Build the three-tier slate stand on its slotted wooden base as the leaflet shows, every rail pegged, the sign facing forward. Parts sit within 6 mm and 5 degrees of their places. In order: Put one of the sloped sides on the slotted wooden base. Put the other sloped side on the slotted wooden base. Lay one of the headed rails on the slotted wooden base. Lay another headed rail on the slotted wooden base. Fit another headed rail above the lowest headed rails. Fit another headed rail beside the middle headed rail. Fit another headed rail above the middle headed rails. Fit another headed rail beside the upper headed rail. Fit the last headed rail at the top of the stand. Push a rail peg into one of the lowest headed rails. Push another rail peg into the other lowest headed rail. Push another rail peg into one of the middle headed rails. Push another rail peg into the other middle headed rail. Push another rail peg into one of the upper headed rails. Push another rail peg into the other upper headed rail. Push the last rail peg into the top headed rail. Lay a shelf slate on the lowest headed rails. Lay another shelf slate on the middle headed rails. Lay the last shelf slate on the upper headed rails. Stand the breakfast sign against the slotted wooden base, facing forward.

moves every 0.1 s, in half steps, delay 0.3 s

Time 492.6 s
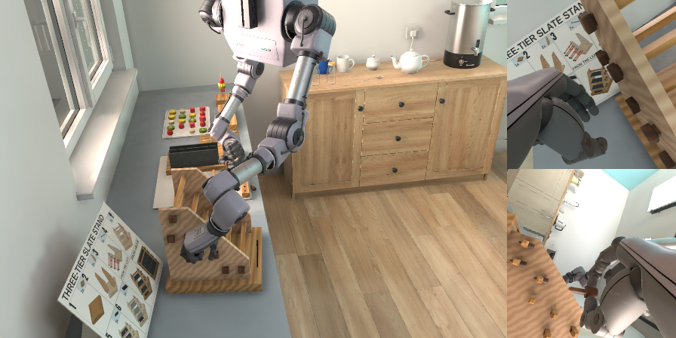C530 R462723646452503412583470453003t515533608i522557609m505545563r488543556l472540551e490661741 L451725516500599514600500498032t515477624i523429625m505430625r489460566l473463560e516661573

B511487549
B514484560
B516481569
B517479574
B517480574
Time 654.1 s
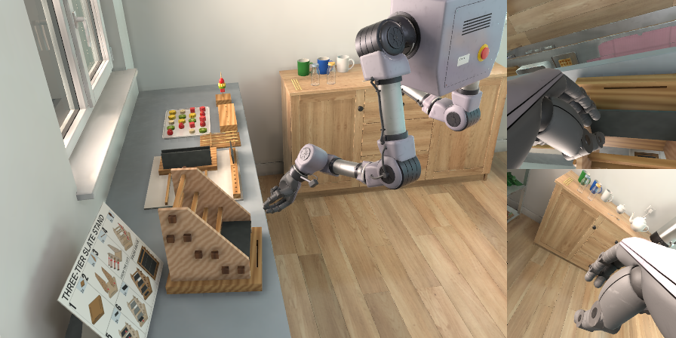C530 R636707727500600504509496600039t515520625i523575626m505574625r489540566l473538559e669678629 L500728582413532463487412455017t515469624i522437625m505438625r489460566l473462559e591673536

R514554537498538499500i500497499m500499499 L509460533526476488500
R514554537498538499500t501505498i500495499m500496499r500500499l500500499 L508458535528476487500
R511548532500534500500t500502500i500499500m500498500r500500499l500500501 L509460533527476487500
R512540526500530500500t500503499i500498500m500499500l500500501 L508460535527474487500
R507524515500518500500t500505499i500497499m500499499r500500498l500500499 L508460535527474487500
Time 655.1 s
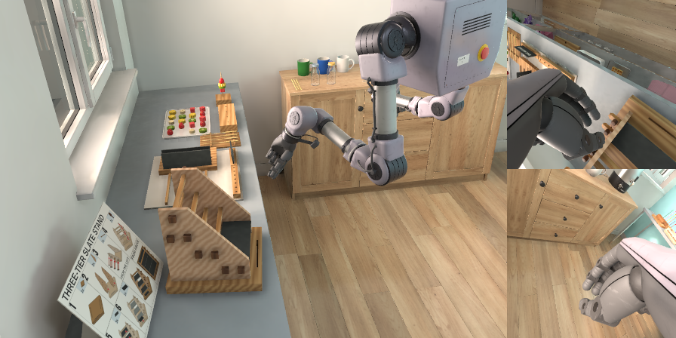C530 R641729742500600501558499581013t515534624i522561625m505562625r489540565l473538559e662676647 L506709601445570455501447415017t515469624i522437625m505438625r489460566l473462559e585677547

L508460531527476487500
L508460531527476487500
L508460531527476487500
L509462533528476487500
L509462533528476487500
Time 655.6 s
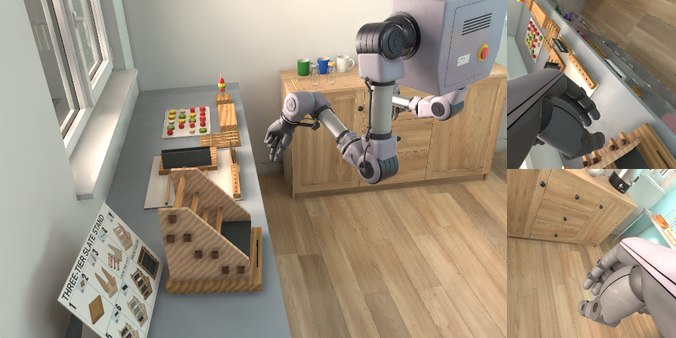C530 R641729742500600501558499581016t515531624i522562626m505563626r489540566l473538560e662676647 L509698610463586465517469407017t515469624i522437625m505438625r489460566l473462559e580678551

L509462531528474487500
L508460531526474488500
L509462531526476488500
L509462531527476487500
L510464530527476487500
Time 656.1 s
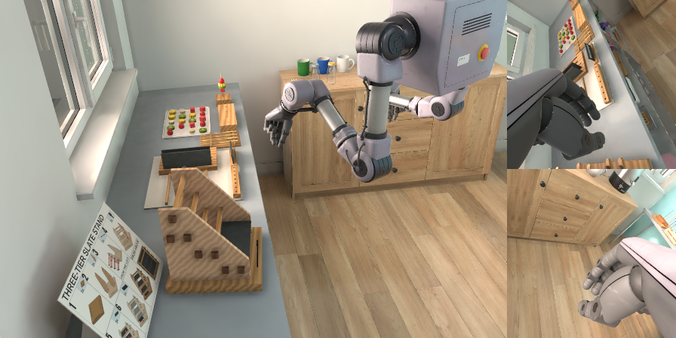C530 R641729742500600501558499581016t515531624i522562626m505563626r489540566l473538560e662676647 L512689618479596480534488407017t515469624i522437625m505438625r489460566l473462559e576678554

L509468527523478490500
L507474522521482491500
L504484512513490494500
hold
hold
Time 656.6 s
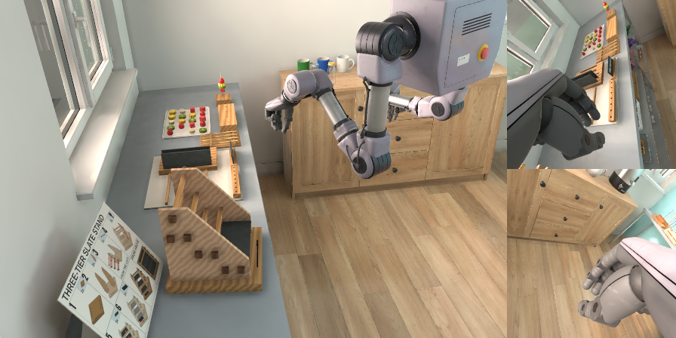C530 R641729742500600501558499581016t515531624i522562626m505563626r489540566l473538560e662676647 L515679627493600501555505417017t515469624i522437625m505438625r489460566l473462559e577678560

hold
L500500500
hold
R499502502
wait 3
B502501501
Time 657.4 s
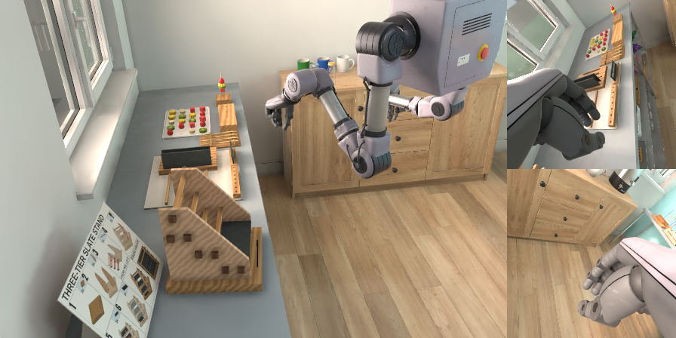C530 R641729742500600501558499581016t515531624i522562626m505563626r489540566l473538560e662676647 L515678628494600505557507418017t515469624i522437625m505438625r489460566l473462559e577678560

B507504506
B514508512
B521512519
B529516525
B535520531
B540524537
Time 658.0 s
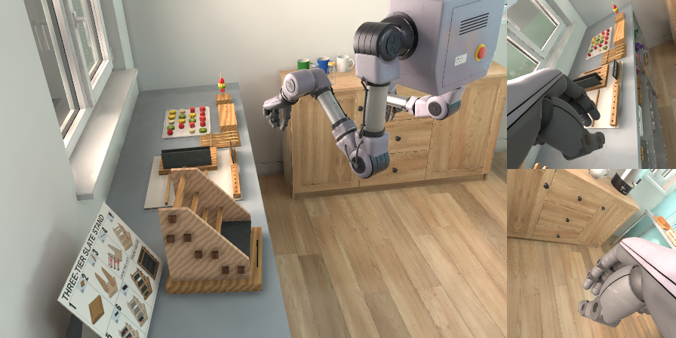C530 R636729743500600501557499582016t515531624i522562626m505563626r489540566l473538560e658676649 L512678628494600505559507419017t515469624i522437625m505438625r489460566l473462559e575678561

B545527541
B551531546
B555534549
B557535551
B560537555
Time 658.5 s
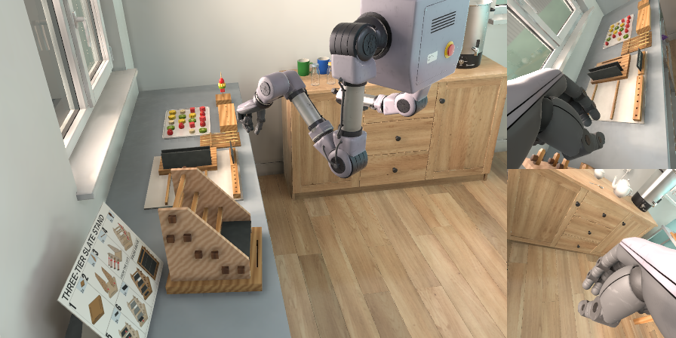C530 R602729751500600501548499588016t515531624i522562626m505563626r489540566l473538560e630676660 L491678623494600504567507426017t515469624i522437625m505438625r489460566l473462559e558678563

B560538555
B560538555
B562539556
B561538556
B559536553
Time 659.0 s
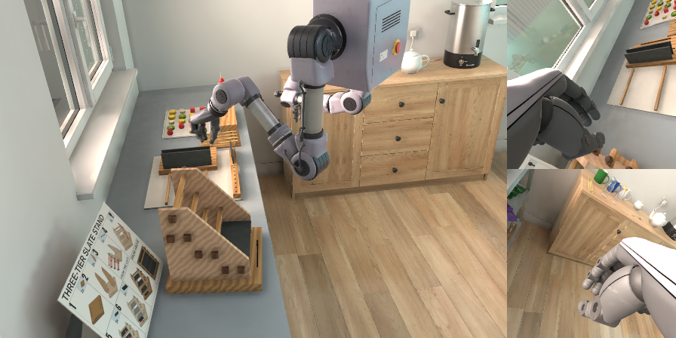C530 R538729755500600501531499595016t515531624i522562626m505563626r489540566l473538560e582676672 L453678609493600503579508440017t515469624i522437625m505438625r489460566l473462559e530678562

L503502499 B556534551
B553532548
B547529543
B542526538
B537522533
